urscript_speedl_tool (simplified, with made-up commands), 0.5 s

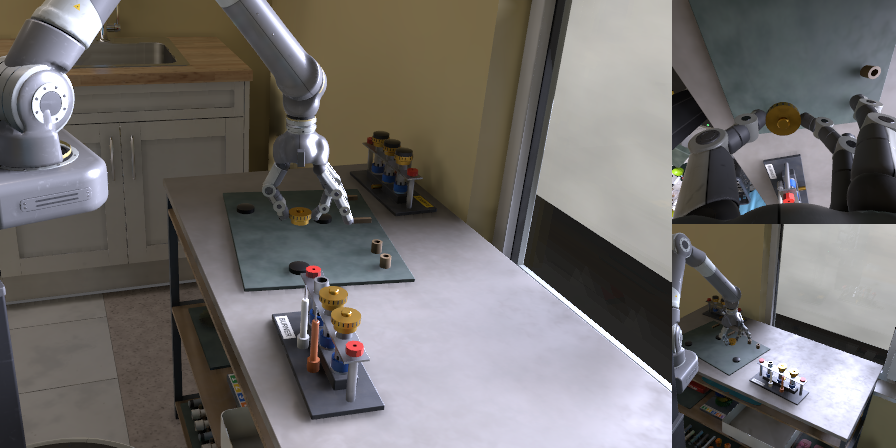R -36 630 1432, 4 100 1, 100 -4 5, 43, tips 0 -35 176, 30 94 177, 0 31 178, -30 98 175. Base. Camera 759, 3 42 91, 100 -6 0

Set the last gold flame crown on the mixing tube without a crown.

speedl(in_tool([-0.225, 0.030, -0.045, 0.00, 0.00, 0.00]), a=5)
rq_move(209)
set_thumb([0.000, 0.000, 0.000])
set_index([0.000, 0.000, 0.000])
set_middle([0.000, 0.000, 0.000])
set_ring([0.000, 0.000, 0.000])
set_base([0.000, 0.000, 0.000])
